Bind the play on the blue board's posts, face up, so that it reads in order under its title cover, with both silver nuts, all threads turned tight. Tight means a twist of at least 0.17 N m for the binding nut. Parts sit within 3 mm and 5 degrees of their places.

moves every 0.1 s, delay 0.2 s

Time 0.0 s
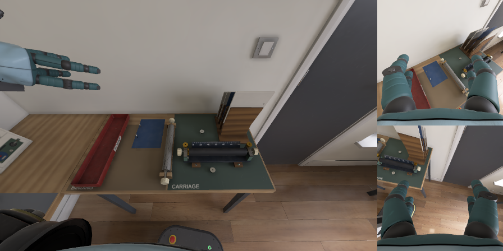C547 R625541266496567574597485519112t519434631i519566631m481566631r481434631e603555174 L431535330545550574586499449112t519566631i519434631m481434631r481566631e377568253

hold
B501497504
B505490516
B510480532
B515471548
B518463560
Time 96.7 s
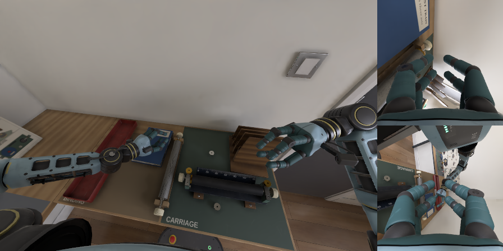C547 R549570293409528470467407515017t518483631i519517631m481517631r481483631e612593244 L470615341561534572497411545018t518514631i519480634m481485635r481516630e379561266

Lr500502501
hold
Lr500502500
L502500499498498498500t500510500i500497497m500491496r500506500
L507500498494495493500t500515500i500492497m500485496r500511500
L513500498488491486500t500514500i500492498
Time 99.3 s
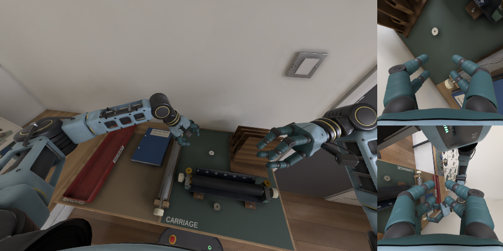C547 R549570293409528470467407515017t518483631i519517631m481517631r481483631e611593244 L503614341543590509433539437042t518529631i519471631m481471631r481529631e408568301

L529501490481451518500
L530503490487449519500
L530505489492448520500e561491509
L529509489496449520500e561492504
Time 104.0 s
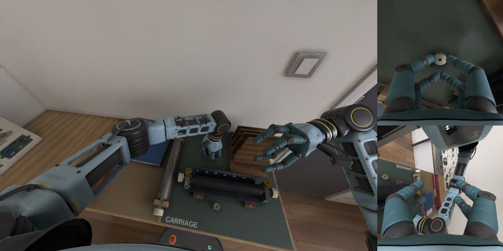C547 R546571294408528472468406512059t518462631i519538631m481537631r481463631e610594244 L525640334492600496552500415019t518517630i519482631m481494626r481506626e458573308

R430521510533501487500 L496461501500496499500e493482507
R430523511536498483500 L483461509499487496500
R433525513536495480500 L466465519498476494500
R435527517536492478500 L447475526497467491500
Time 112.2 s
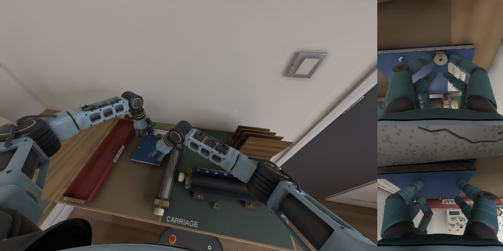C547 R462633335443581515474500403060t519462631i519538631m481538631r481462631e555591283 L445635360508600498527500596030t518524631i519478631m481484628r481516628e401564298

L501500507500457500500m500497501
L500500508500443500500e501499501
L498500509500434500500e501498501
L496499509500431500500m500499500
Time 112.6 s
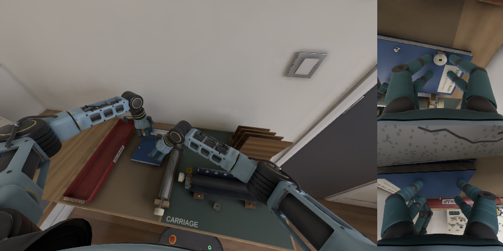C547 R462633335443581515474500403060t519462631i519538631m481538631r481462631e555591283 L446635362508600501493500600031t518523631i519477631m481478631r481522631e401564298

L494499508500430500500
L493500506500430500500
Ri500503501 L491500505500430500500
Rt501497500 L490500503500430500500e500500500
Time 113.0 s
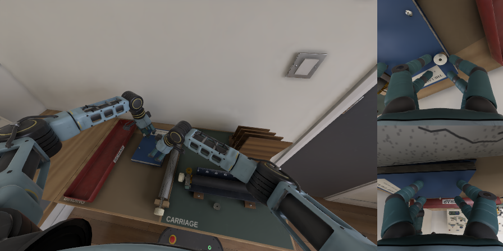C547 R462634335443581515474500403060t519462631i519538631m481538631r481462631e555591282 L444635365505600506422500562031t518523631i519477631m481477631r481523631e402565298

L490500500500430500500e501499502
L490500498500430500500e501499502
L491500496500430500500
Rt501497501 L492500494500430500500
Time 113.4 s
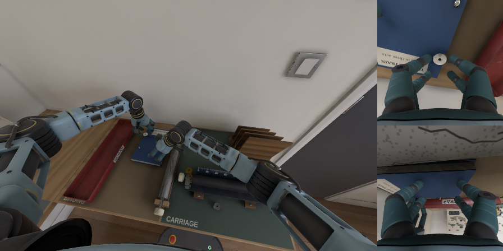C547 R462633335443581515474500403060t519462631i519538631m481538631r481462631e555591283 L440635366499600508402500482031t518523631i519477631m481477631r481523631e401565298

L493500493500430501500
L495500491500430501500
L497500490500430500500e501501501
Ri500504501 L499500489500430500500
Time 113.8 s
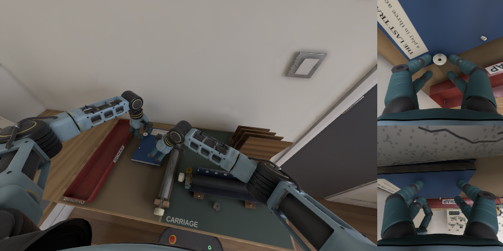C547 R462633335443581515474500403059t519462631i519538631m481538631r481462631e555591283 L437635364493600504448500415031t518523631i519477631m481477631r481523631e401565298

L501500489500430500500
L503500490500430500500
L505500491500430500500
L507500492500430500500e501503500
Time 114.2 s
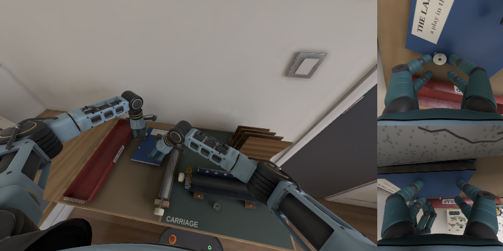C547 R462633335443581515474500403059t519462631i519538631m481538631r481462631e555591283 L437635360492600498530500405031t518523631i519477631m481477631r481523631e401566298

Ri500504500 L509500493500430500500e502502502
L510500495500430500500
L511500498500430500500
L511500500500432500500
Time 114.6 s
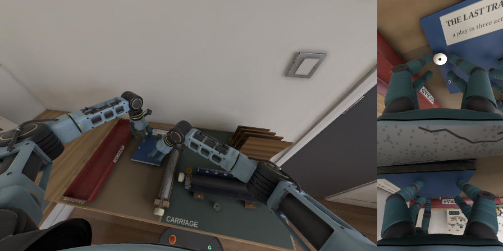C547 R462633335443581515474500403059t519462631i519538631m481538631r481462631e555591283 L439635357497600493591500459031t518523631i519477631m481477631r481523631e401567297

L509500501499442500500
L507499502499455500500
L504500501500473500500
Rt500496500 L502500500500487500500
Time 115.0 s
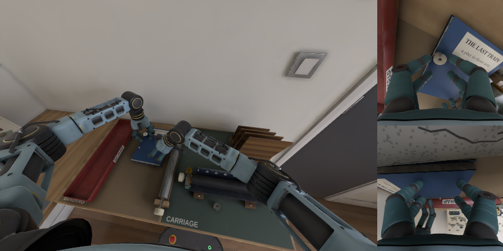C547 R462633335443581516474500403059t519462631i519538631m481538631r481462631e555591283 L443635357503600492594500535031t518523631i519477631m481477631r481523631e402569297

hold
hold
Rt501496500
Lt500495500i500504500m500504500r500496500
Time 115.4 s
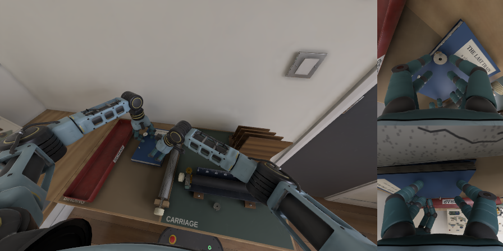C547 R462633335443581515474500403060t518462631i519538631m481538631r481462631e555591283 L444635357505600493586500550031t518523631i519477631m481477631r481523631e402570297

hold
Rt501497500 Lt500495500i500504500m500504500
Li500504500m500504500r500496500
Lt500501500i500504500m500504500r500496500
L500500500i500502500m500504500
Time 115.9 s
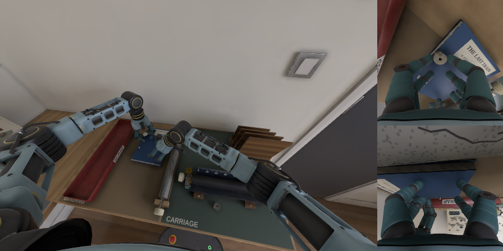C547 R462633335443581515474500403060t518462631i519538631m481538631r481462631e555591283 L444635357505600493586500550023t518519631i519480631m481480631r481519631e402570297

Lt500495499i500505499m500505499r500496499
Ri500505501 Lt500486495i500517493m500516493r500485493
Lt500479491i500528486m500525487r500475487
Lt500479491i500530484m500524487r500476487
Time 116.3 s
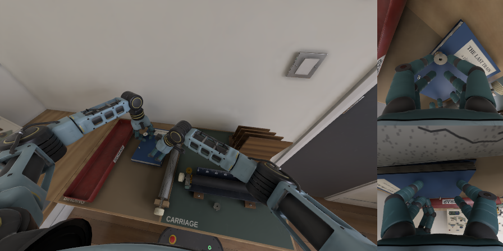C547 R462633335443581515474500403060t518462631i519538631m481538631r481462631e555591283 L443635358505600493586500550021t518519631i519482631m481485630r481515630e402570297

Rt501497501 Lm500516491r500483491
Lt500481492i500529485m500515492r500485492
L500500500500502500500i500527487r500486493
L499500499500512500500t500482493m500514493e500496501
L497500498500526500500t500483493i500526487m500513493r500487493
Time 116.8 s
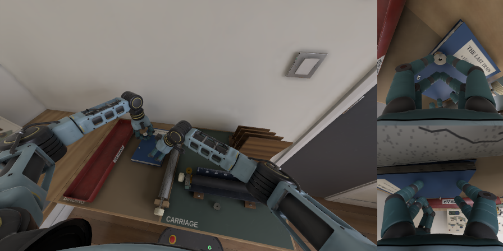C547 R462633335443581515474500403060t518462631i519538631m481538631r481462631e555591282 L443635357504600493586500550018t518517630i519483631m481495626r481505626e402570297

L494500498500544500500i500526488
L492500499500559500500t500484494i500525489m500512494r500488494
L490500501500568500500
Ri500505501 L490500503500571500500i500524489m500511494r500489494e500495501
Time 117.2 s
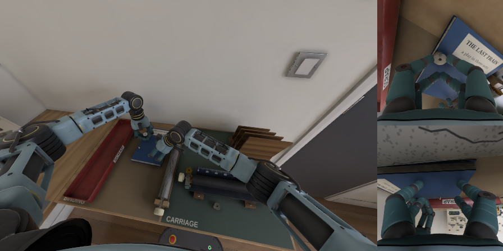C547 R462633335443581515474500403060t518462631i519538631m481538631r481462631e555591283 L442635357502600492597500526018t518517630i519483631m481495627r481505627e402569297

L491500505500572500500e500493502
L492500507500572500500
L494500508500572500500
Rt502498500 L496500509500572500500
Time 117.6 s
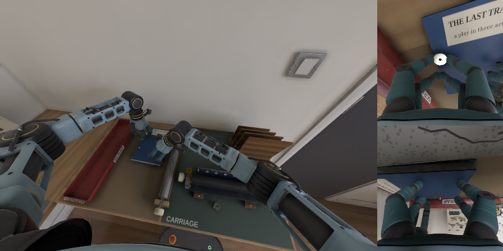C547 R462633335443581515474500403060t518462631i519538631m481538631r481462631e555591283 L439635358495600493584500446018t518517630i519483631m481494627r481506627e402567298

L498500510500572500500t500485495i500523490m500510495r500490495
L501500511500572500500
L503500510500571500500e500495501
L505500510500571500500e501496502
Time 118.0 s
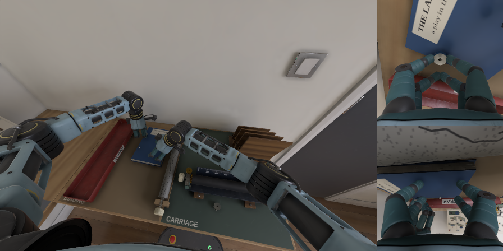C547 R462633335443581515474500403060t519462631i519538631m481538631r481462631e555591283 L437635361492600499512500401018t518517630i519483631m481494627r481506627e402566298

Rt501498500 L507500508500572500500t500486495i500522491m500509496r500491496e500495501
L509500507500572500500
L510500505500572500500i500521491m500508496r500492496
L511500503500572500500t500487495
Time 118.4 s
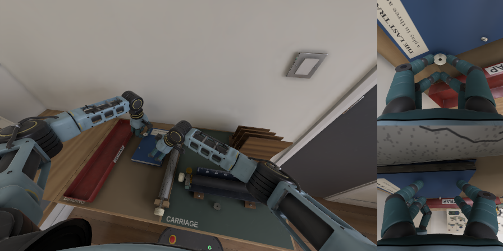C547 R462633335443581515475500403060t519462631i519538631m481538631r481462631e556591283 L438635365494600506433500426018t518517631i519483631m481494627r481506627e402565298

Ri500505500 L512500500500572500500i500520491r500493496
L511500498500572500500m500507496
L511500496500572500500e501497502
L510499494500572500500
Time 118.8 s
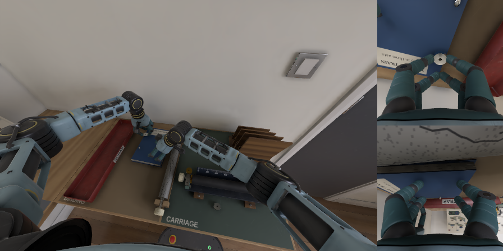C547 R462634335443581515475500403060t519462631i519538631m481538631r481462631e555591282 L441635366500600508400500504019t518517631i519483631m481494627r481506627e402565298

L508499492500572500500
L506500490500572500500
L504500489500572500500
L502500489500570500500
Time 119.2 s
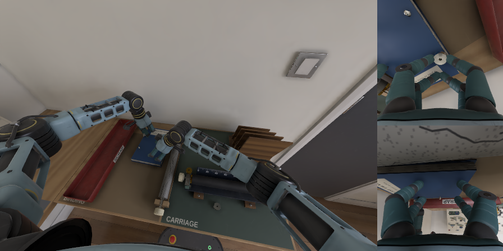C547 R462633335443581515475500403060t519462631i519538631m481538631r481462631e556591282 L445635364506600505439500579019t518517631i519483631m481494627r481506627e402564298

Ri500504501 L500500491500560500500e500497500
Rt500497501 L499499493500546500500
L499499496500527500500
L500500498500513500500
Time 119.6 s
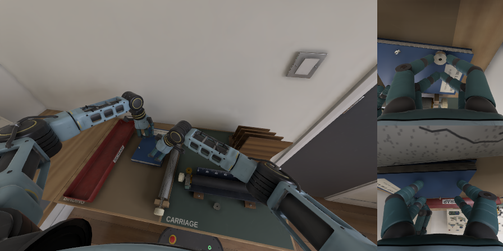C547 R462633335443581515474500403060t519462631i519539631m481538631r481462631e555591282 L446635361508600499517500598019t518517631i519483631m481494627r481506627e401565298

L500500499
hold
hold
Lt500490497i500516494m500506497r500494497
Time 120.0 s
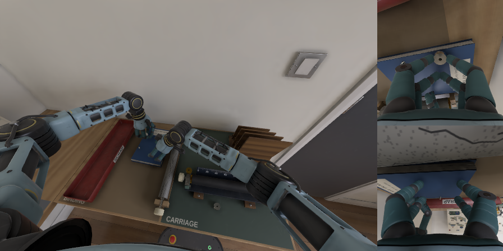C547 R462633335443581515474500403060t518462631i519538631m481538631r481462631e555591282 L445635360508600497541500591019t518517631i519483631m481494627r481506627e401564298

Rt501497500 Lt500496499i500506498m500502499r500498499
Lt500501500i500499500m500499500r500501500
Lt500503500i500497500m500497500r500503500
Lt500505500i500495500m500495500r500505500
Ri500504500 Lt500506500i500494500m500489502r500511502
Lt500504500i500496500m500488503r500512503
Lt500501500i500499500m500489503r500511503
L501499500500498500500m500493502r500508502
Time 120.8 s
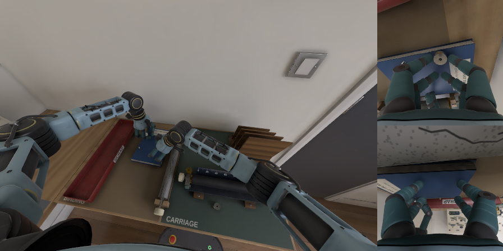C547 R462633335443581515474500403060t518462631i519538631m481538631r481462631e555591282 L445635360507600497541500591029t518523631i519478631m481489628r481511627e401564298

Rt501497501 L501499502500488500500m500495501
Ri500503501 L502500504500474500500r500503501
L501500507500456500500
L501500509500441500500
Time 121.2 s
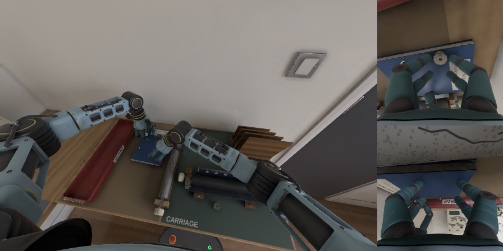C547 R462633335443581515474500403060t518462631i519538631m481538631r481462631e555591282 L446635360508600497537500593031t518524631i519476631m481478631r481522630e401564298

L499500510500432500500e501499501
Rt501497500 L497500509500429500500
L495500509500428500500
L493500507500428500500
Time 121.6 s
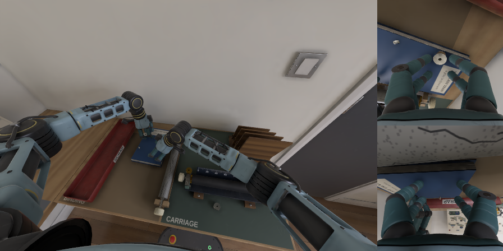C547 R462633335443581516474500403060t519462631i519538631m481538631r481462631e555591283 L446635363508600502475500597031t518524631i519477631m481477631r481523631e402565298

L491500506500428500500
L490500503500428500500e501499502
L490500501500428500500
L490500499500428500500
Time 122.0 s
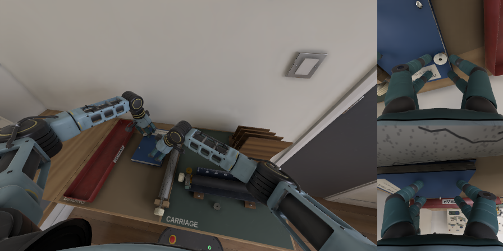C547 R462634335443581515474500403060t519462631i519538631m481538631r481462631e555591282 L443635366504600508410500544031t518524631i519477631m481477631r481523631e402565298

Ri500504501 L490500497500429500500
L491500495500428500500
L492500493500428500500e501500501
L495500491500428500500
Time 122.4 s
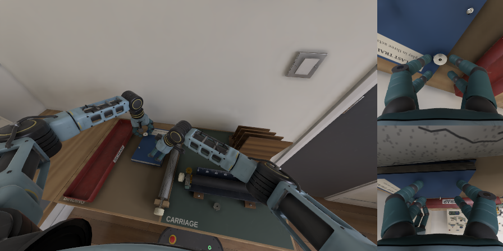C547 R462633335443581515474500403060t519462631i519538631m481538631r481462631e555591283 L439635366497600507409500459031t518524631i519477631m481477631r481523631e401565298

L497499490500428500500
Ri500504500 L499500489500428500500
L501500489500428500500
L502500489500429500500
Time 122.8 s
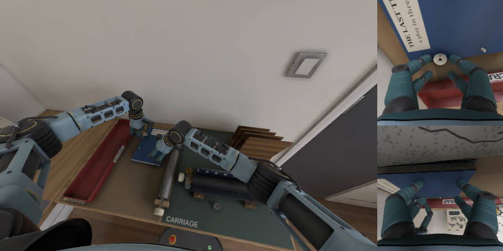C547 R462633335443581515474500403060t519462631i519538631m481538631r481462631e555591283 L437635363492600502472500404031t518524631i519477631m481477631r481523631e401565298

L505500490499429500500e502502501
L507500492499428500500e502501501
L509500493499428501500
L510500495500428501500
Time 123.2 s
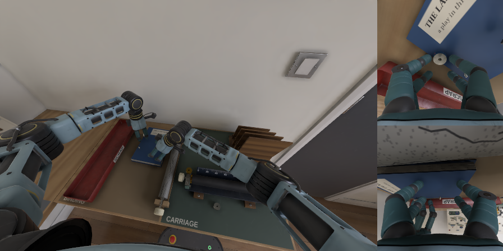C547 R462633335443581515474500403060t519462631i519538631m481538631r481462631e555591283 L437635359494600496555500417031t518524631i519477631m481477631r481523631e401567297

Rt501498500 L511500497500428501500
Ri500504501 L511499500500430500500
L509500501500440500500e500502499
L507500502500454500500
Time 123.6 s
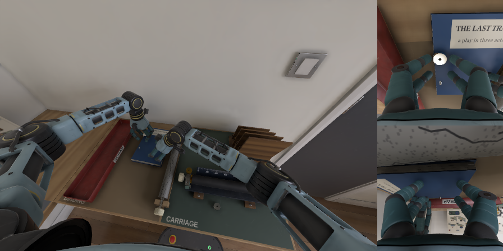C547 R462634335443581515474500403060t519462631i519538631m481538631r481462631e555591282 L441635357499600492599500489031t518524631i519477631m481477631r481523631e402568297

L504500501500473500500
L502500500500487500500
hold
hold
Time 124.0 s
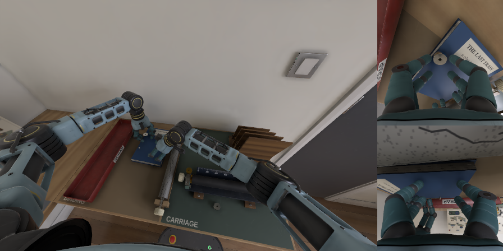C547 R462633335443581515474500403060t519462631i519538631m481538631r481462631e555591282 L443635358504600492588500548031t518524631i519477631m481477631r481523631e402569297

hold
Lt500495500i500505500m500504500r500495500
hold
Lt500495500r500495500
Lt500495500i500505500m500504500r500495500
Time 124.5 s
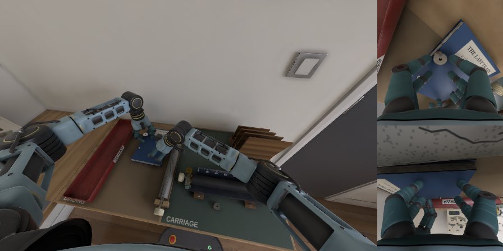C547 R462633335443581515474500403060t519462631i519538631m481538631r481462631e555591282 L444635357504600493586500551030t518523631i519477631m481477631r481523631e402569297

Lt500499500i500501500m500504500r500495500
hold
Lt500498499i500501499r500499500
Rt501497501 Lt500490497i500513496m500510497r500490496
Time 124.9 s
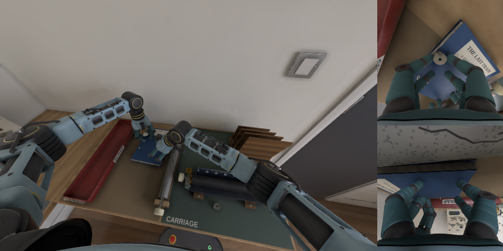C547 R462633335443581515474500403060t519462631i519538631m481538631r481462631e555591282 L444635358504600493586500551022t518519632i519481631m481483631r481516631e402569297

Lt500483493i500524490m500520491r500479490
Lt500479491i500530485m500526487r500474486
Lt500481492i500528486m500517490r500482490
Lt500483493i500526488m500512493r500488493
L500500500500502500500t500484493i500524489m500511494r500489494
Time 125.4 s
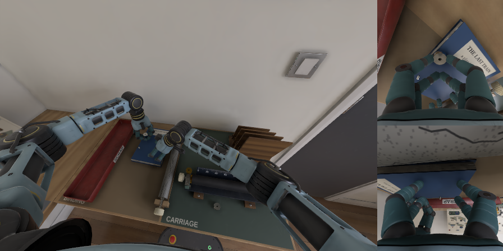C547 R462633335443581515474500403060t519462631i519538631m481538631r481462631e555591282 L444635357504600493586500551019t518517631i519482631m481493627r481505627e402569297

L499500500500512500500t500485494i500523490m500510495r500490495
L496500499500526500500m500509495r500491495
L494499498500544500500i500522490
L491499499500559500500t500486495m500509496
